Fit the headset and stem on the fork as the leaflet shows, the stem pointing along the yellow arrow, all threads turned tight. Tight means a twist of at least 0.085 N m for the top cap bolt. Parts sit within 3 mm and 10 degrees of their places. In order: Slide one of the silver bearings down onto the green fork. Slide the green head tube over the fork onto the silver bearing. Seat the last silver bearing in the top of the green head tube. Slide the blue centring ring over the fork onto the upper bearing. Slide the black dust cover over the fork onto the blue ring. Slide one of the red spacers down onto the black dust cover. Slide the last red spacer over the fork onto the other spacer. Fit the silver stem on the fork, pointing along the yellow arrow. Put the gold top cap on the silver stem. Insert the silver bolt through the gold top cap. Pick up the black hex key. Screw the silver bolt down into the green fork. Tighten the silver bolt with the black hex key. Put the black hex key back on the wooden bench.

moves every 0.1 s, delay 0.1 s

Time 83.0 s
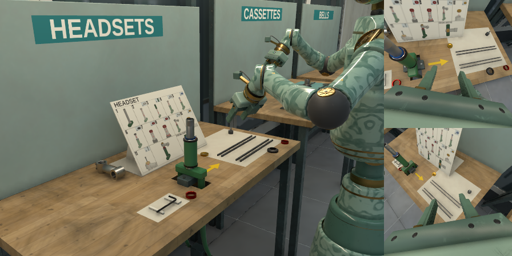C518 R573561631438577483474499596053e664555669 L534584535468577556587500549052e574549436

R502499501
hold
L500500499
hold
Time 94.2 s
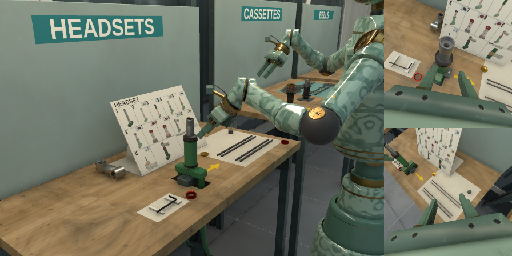C518 R574561631438576483474499596053e664555669 L510594526443575532549500587051e575562445

L541513539500512500500
L541512539500512500500
L541511539501512500500e505520520
L541512539501512500500
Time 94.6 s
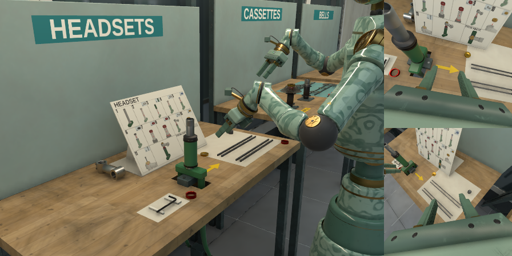C518 R574561631438577483474499596053e664555669 L527599544449575542564500577051e576570452

L541513538500512500500
L541512538500512500500
L542512539500512500500
L542512539500512500500e508518528
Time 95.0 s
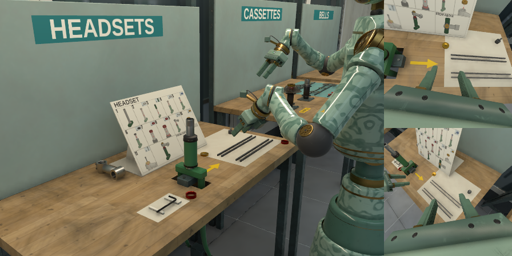C518 R574561631438577483474499596053e664555669 L547605564458575552578500562051e577578463

L541512538501512500500e510517528
L541512538501512500500e509515528
L541512537500512500500e509512529
L542512537500512500500e509511530
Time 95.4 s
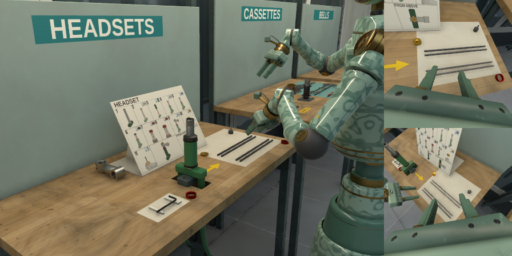C518 R574561631438577483474499596053e664555669 L563610579467575558587500549051e581585477

L542511537501512500500e509509530
L542511537501512500500e510507531
L541511537501512500500e510505532
L541512537501512500500e511504533
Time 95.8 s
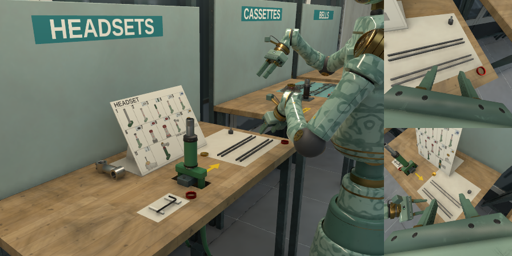C518 R574561631438577483474499596053e664555669 L580616596478574564595500533051e585588491

L542512537500512500500e511502534
L541512537500512500500e511500534
L540515535501513499500e512498532
L535517531501512499500
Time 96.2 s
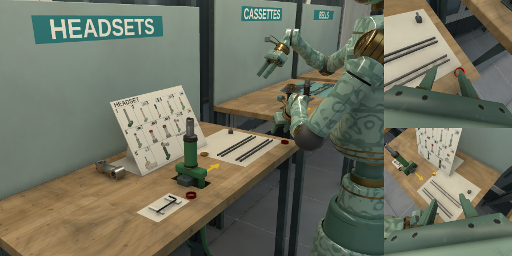C518 R574561631438577483474499596053e664555669 L598622614490574567599500514051e590589506

L524518521500507500500
L511516509
L503510502
hold
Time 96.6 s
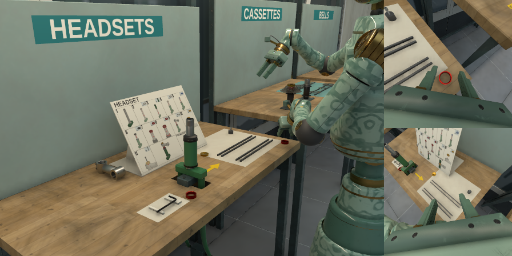C518 R574561631438577483474499596053e664555669 L604628620494574567600500508051e593588512

hold
hold
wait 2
L499500499
hold
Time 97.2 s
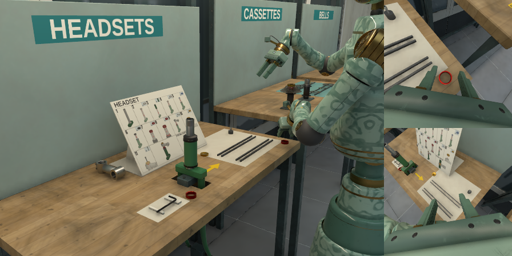C518 R574561631438577483474500596053e664555669 L604628620494574567600500508051e593588512

hold
hold
L500506499
L500513499
L500515499500501500500
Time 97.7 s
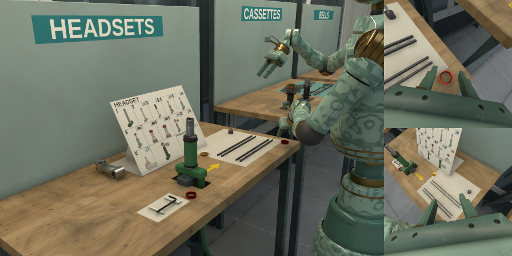C518 R574561631438577483474500596053e664555669 L604630619494574567600500508051e593588512

L501512499
L500507499
hold
hold
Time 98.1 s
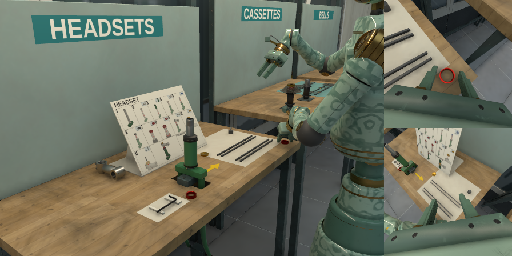C518 R574561631438577483474500596053e664555669 L604635619495574567600500507051e593588511

L500499499500500500460
L500499499500500500460
L501500500500500500464
hold
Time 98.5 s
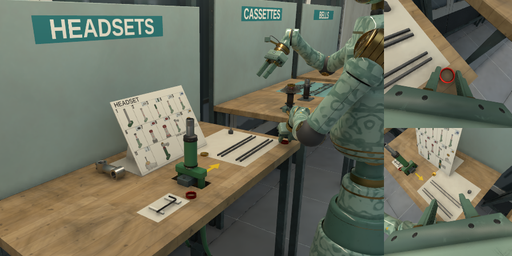C518 R574561631438577483474499596053e664555669 L604635619495574567600500507035e593589511

hold
hold
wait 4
L500492500
L497484497500499500500
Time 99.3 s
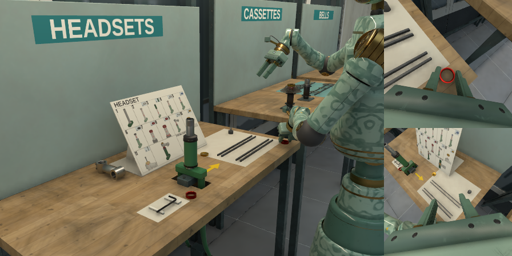C518 R574561631438577483474500596053e664555669 L604634619495574567600500507035e593588511

L485477489500496500500e493502488
L473474479500493500500
L465475473500490500500
L460478470500489500500
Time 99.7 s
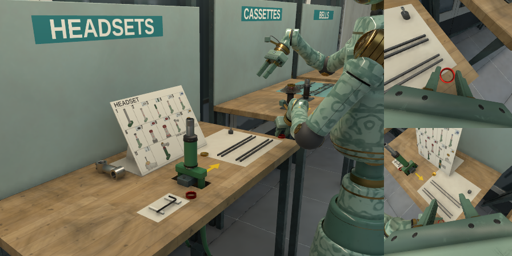C518 R574561631438577483474500596053e664555669 L594623611489574567599500517035e589589503

L458480469500489500500
L458480468500489500500e488496471
L458480468500489501500e489496472
L459480468500489501500e488494473
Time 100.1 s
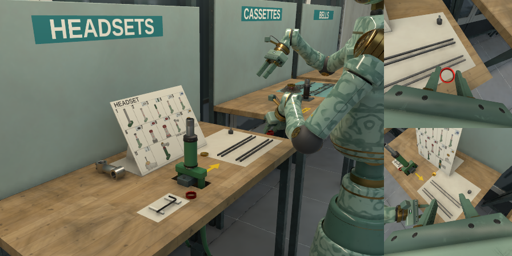C518 R574561631438576483474500596053e664555669 L577614596478574564594500533035e583587490

L459480469500489500500e487492475
L458479469500489500500e487490475
L458479468500489500500e488489476
L459480468500489500500
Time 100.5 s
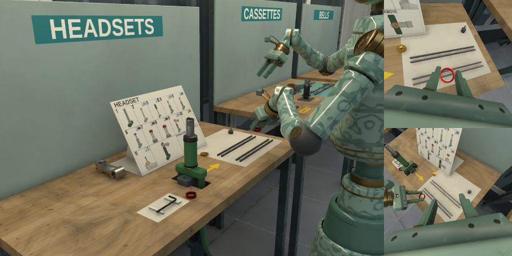C518 R574561631438576483474500596053e664555669 L559605582468574560588500548035e578583479

L460480468500489500500
L460480468500489500500
L460479468500489500500
L460480468500489500500
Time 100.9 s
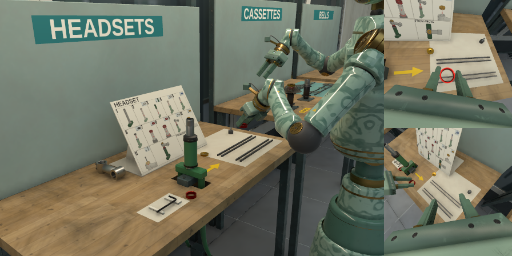C518 R574561631438576483474500596053e664555669 L542597567459574553579499562035e573576468

L460479468500490501500e492485482
L460480468500490501500e493485483
L460480468500489500500e493483484
L460480468500489500500e493483486
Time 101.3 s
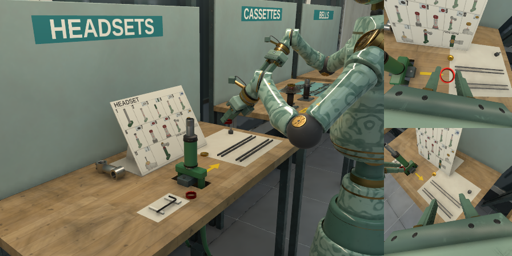C518 R574561631438577483474500596053e664555669 L524588552450573546568499574035e570569460

L460480467499489500500e493483487
L461480468499489500500e493484489
L460479468500489500500e494484490
L461479468500490501500e495485491
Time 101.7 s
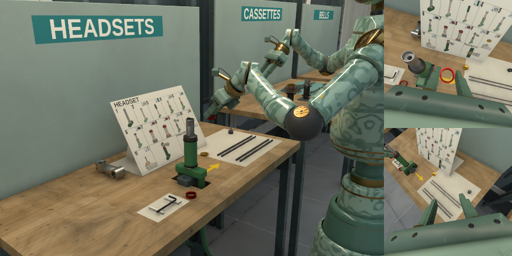C518 R574561631438577483474500596053e664555669 L507579537444574537555500584035e567561455

L464482469500490501500
L469487473500491500500
L479495482500494500500
L489503491500497500500
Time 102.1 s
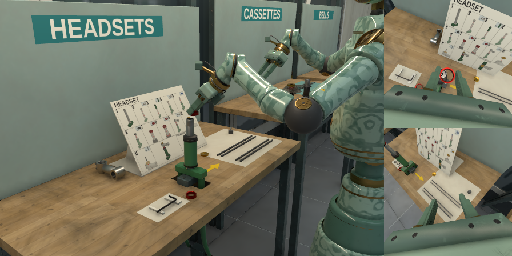C518 R574561631438577483474499596053e664555669 L494574526440574530544499590035e566557453

L496504496
hold
L501500500
hold
hold
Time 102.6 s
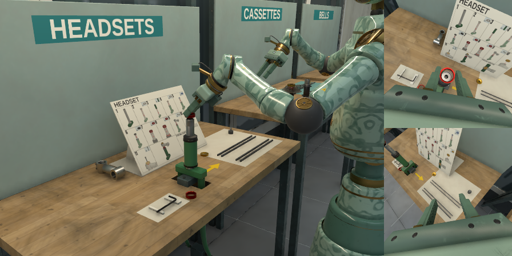C518 R574561631438577483474500596053e664555669 L493575525439574529543500590035e566557452

hold
L501502500
L501505501
L500507501
L500508500
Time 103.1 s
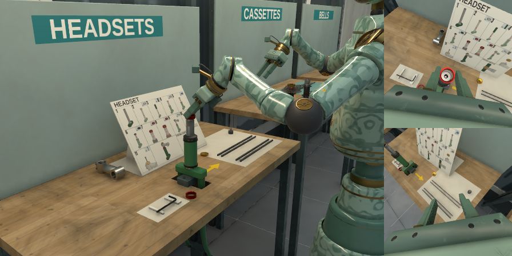C518 R574561631438577483474499596053e664555669 L493577525439574529543500590035e566558452

L500512500
L501517500
L501521500
L501523500
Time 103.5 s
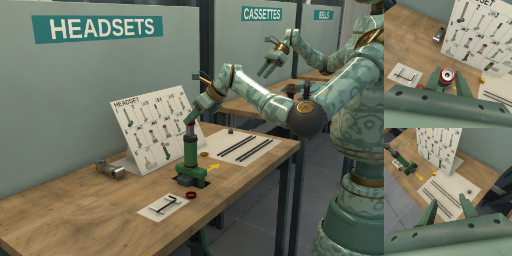C518 R574561631438577483474500596053e664555669 L493584525439574529543500590035e568560452

L501518500
L501512500500500500500
L501509500
L500506500
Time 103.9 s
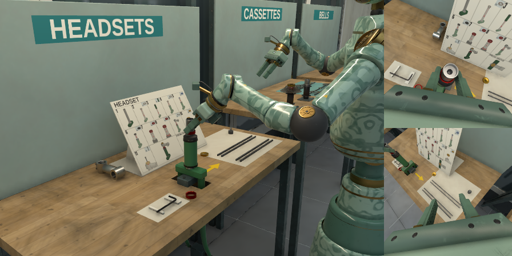C518 R574561631438577483474499596053e664555669 L493591525439574529543500590035e570563452

hold
L501501500
hold
hold
L500500500500500500500
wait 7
L500500500500500500516
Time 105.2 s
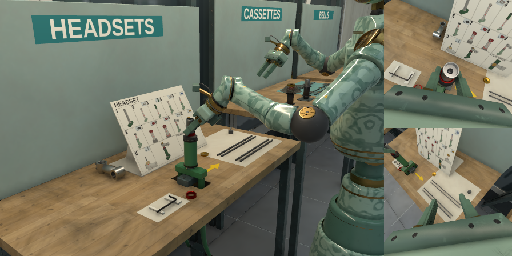C518 R574561631438577483474499596053e664555669 L493591525439573529543500590035e570563452

hold
hold
hold
L502498499
L507496497
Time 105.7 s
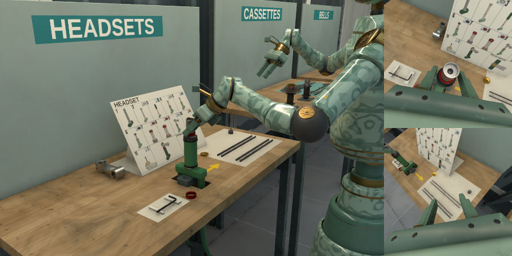C518 R574561631438577483474500596053e664555669 L493591525439574529543500590051e570563452

L513495492
L521497482
L523502473500498500500
L507513467500496500500
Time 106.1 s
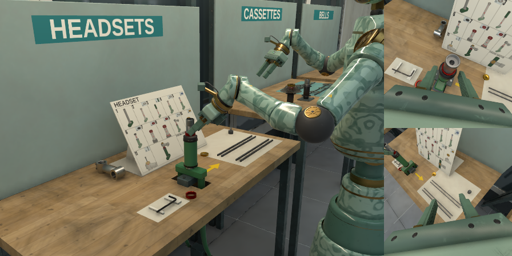C518 R574561631438577483474500596053e664555669 L500590519439573529543500590051e575560442

L490525464500494500500
L482533464500493500500
L483536469500493500500
L487540474500493500500
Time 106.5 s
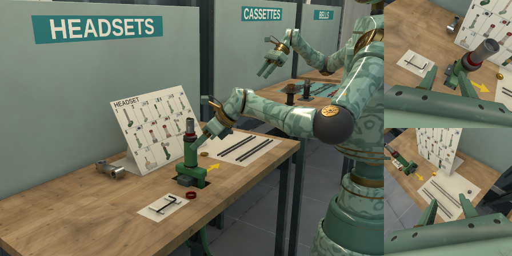C518 R574561631438577483474500596053e664555669 L497602504436573523534500594051e580560437

L491543481500493500500e509518507
L494545487500494500500e509522511
L497543492500495500500
L499532496
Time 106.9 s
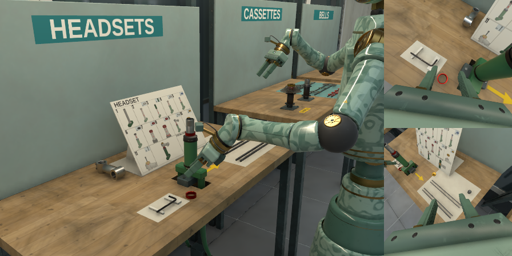C518 R574561631438577483474499596053e664555669 L493621496435574517525499597051e583568441

L500519499
L501508500
L501502500
hold
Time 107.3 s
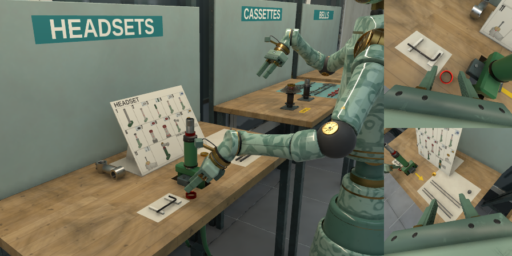C518 R574561631438577483474499596053e664555669 L493628496434574516523499597051e584570443

hold
L500507501
L500514501
L501515501
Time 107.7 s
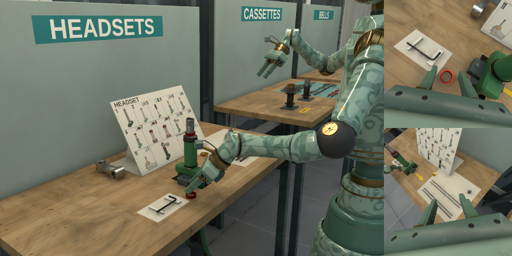C518 R574561631438577483474499596053e664555669 L493632496434574516523499597051e584571444

L501512500
L501507501
hold
hold
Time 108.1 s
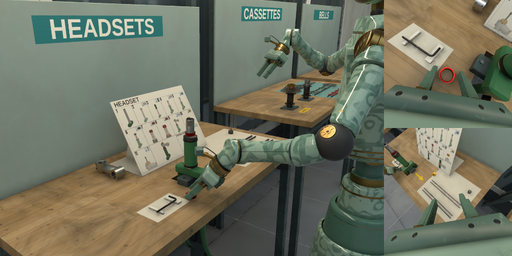C518 R574561631438577483474499596053e664555669 L493635496434574516523499597051e584573446

L500499499499500500460
L500499499499500500460
L500499500500500500460
L500499500500500500490
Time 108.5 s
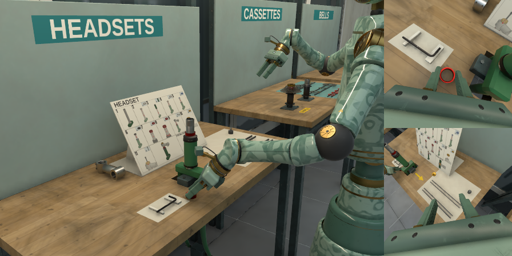C518 R574561631438577483474499596053e664555669 L493635496434574516523500597035e584573446

L500499500500500501490
L500500500500500501490
L501500500
hold
hold
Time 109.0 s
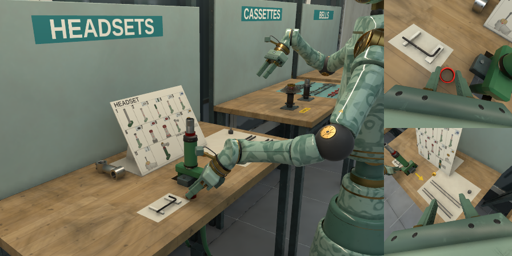C518 R574561631438577483474499596053e664555669 L493635496434573516523500597035e584573446

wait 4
L499499500
hold
hold
hold
L501492500
L503483500
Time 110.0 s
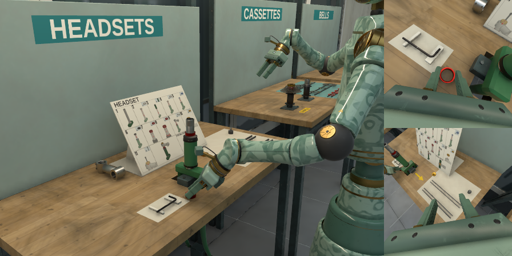C518 R574561631438577483474499596053e664555669 L493635496434573516523500597035e584572445

L509472503500501500500
L516463508500502499500
L522459511500503499500
L525458513500504500500e503487485
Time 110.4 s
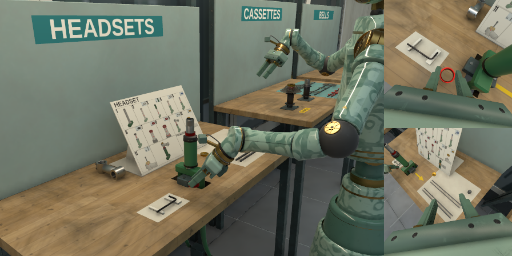C518 R574561631438577483474499596053e664555669 L498621499434574517525500597035e584566438

L524457515500504500500
L521456517500504500500
L517455519500504500500
L512454521501504500500
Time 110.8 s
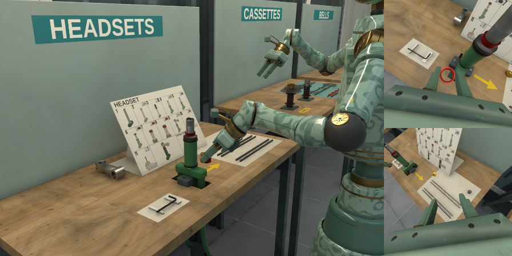C518 R574561631438577483474500596053e664555669 L507602506435573521531501595035e583561435

L504454522501505500500
L496455524500505500500
L485460525500505499500
L475466525500505500500
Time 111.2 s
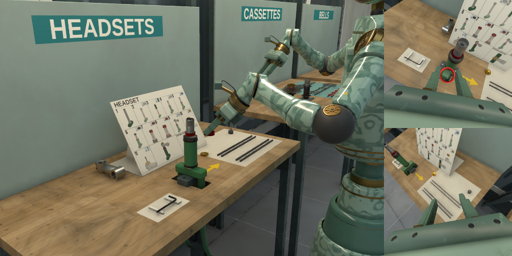C518 R574561631438577483474499596053e664555669 L507583516437573525538500593035e574558441

L471475522500504500500
L471483517500503500500e483501528
L480495511
L489504505
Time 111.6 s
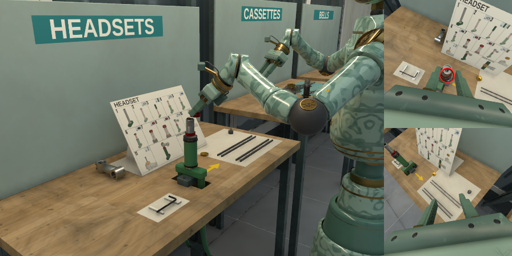C518 R574561631438577483474499596053e664555669 L495573524439574529543500590035e566558453

L496505501
hold
L501500500
hold
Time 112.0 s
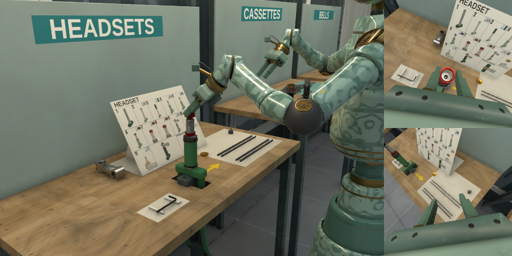C518 R574561631438577483474499596053e664555669 L493575525439574529543500590035e566558453

L500500500
L500503500
L501506499
L501507499
L500508500
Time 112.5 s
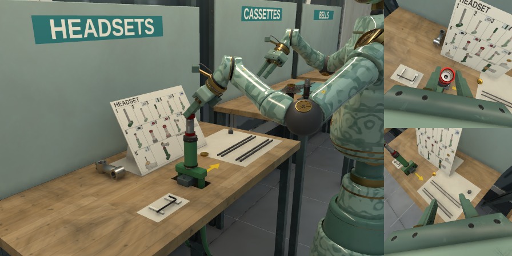C518 R574561631438577483474500596053e664555669 L493577525439574529543500590035e567559453

L500515500
L500522500
L500521500
L500516500
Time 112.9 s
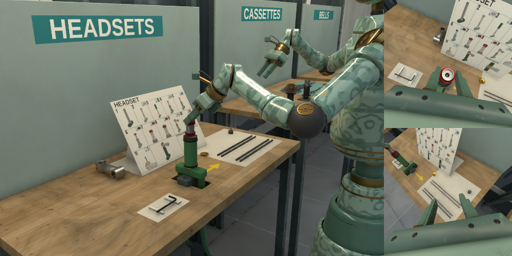C518 R574561631438577483474499596053e664555669 L493584525439574529543500590035e569562453

L501511500
L501508500
hold
hold
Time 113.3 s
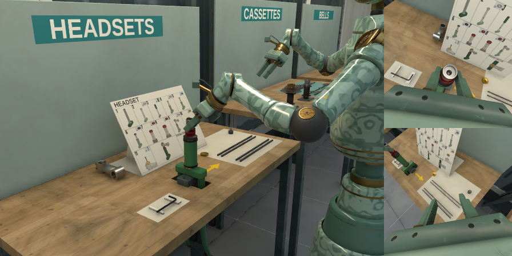C518 R574561631438577483474499596053e664555669 L493589525439574529543500590034e570563453

hold
L500500500
L500500500500500500517
hold
hold
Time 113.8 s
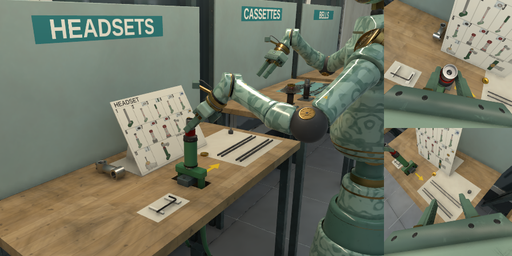C518 R574561631438577483474499596053e664555669 L493589525439574529543500590052e570563453

hold
L504498497
L510495494
L522493492500502500500
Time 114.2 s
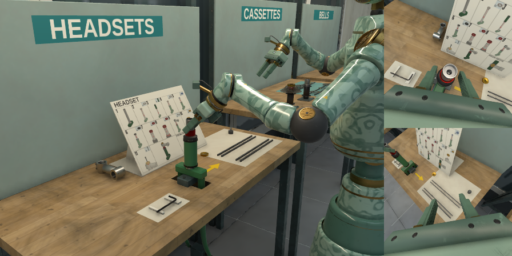C518 R574561631438577483474500596053e664555669 L495588524439574529543500590051e570563451

L537492490500506500500
L547493498500513499500e514491472
L552494513499523498500e510492480
L553496524498529498500
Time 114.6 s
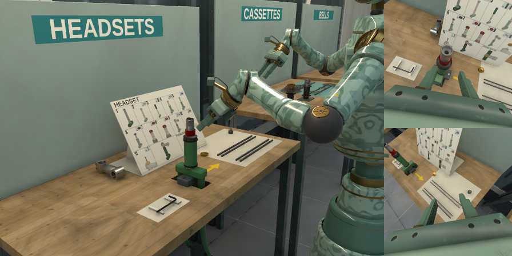C518 R574561631438577483474500596053e664555669 L514585525447574540560500580051e576559440

L551496526498530498500
L544497521498527498500
L532498514499519499500
L518498509500511499500
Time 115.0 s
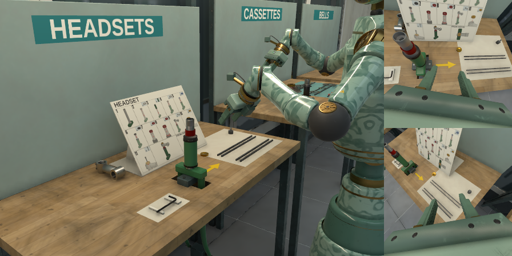C518 R574561631438577483474500596053e664555669 L531584534464576554584501555051e576557438

L508499504
hold
hold
hold
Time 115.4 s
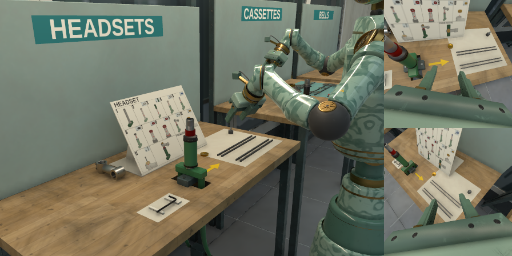C518 R574561631438577483474499596053e664555669 L534584535469577556587500549051e576556438

B501502501
B504507502
B509515504
B514523507
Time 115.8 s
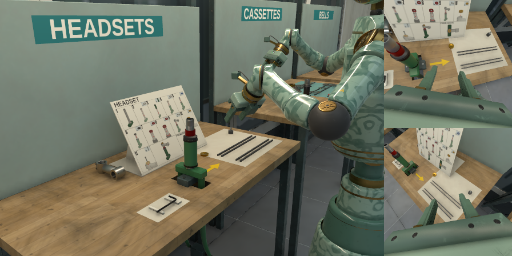C518 R571561629438576483473500596053e660555667 L531583532468577556587500550051e574556435

B518530509
B521536511
B523540512
B525544513
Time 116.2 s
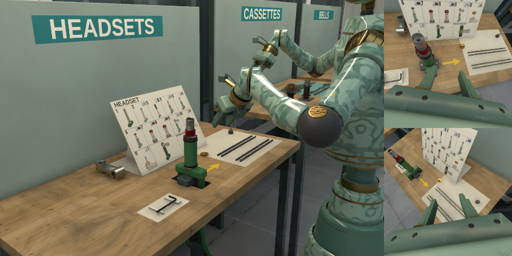C518 R553561615438576481470500595053e642555656 L517584517466577555585500552051e563556422

B527547514
B529549515
B528548514
B527546514
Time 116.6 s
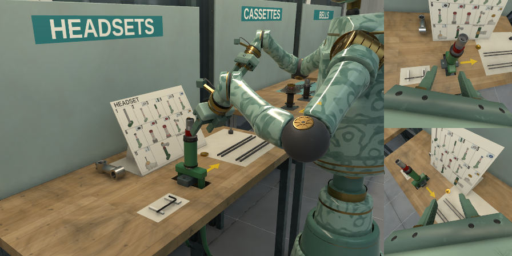C518 R530561595439577478466500594053e617555640 L498584496464577553583500556051e549556403

B525543513
B523539512
B519534510
B516527508
